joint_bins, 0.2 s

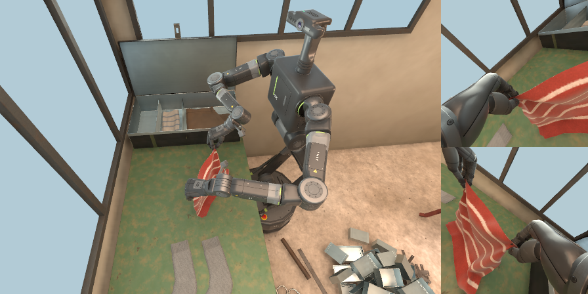R joints 70 10 -88 112 23 -101 99, 418 69 1018, 20 9 -98, 98 -6 19, 0, tips 15 41 124, 22 50 126, 6 48 126, -13 47 122, -28 49 109. L joints 67 61 -74 90 89 -38 -5, 556 285 1016, 11 -19 -97, -86 47 -19, 0, tips 14 -47 123, 22 -53 126, 2 -46 126, -12 -47 122, -27 -49 110. Torso joints 391. Base. Camera 569 808 1933, -15 -62 -77, -97 24 0

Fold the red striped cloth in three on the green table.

123 132 127 117 127 137 128 0 128 128 128 128 128 128 128 128 128 128 128 128 128 128 128 126 114 126 114 120 127 131 0 128 128 128 128 128 128 128 128 128 128 128 128 128 128 128 128 128 128 128
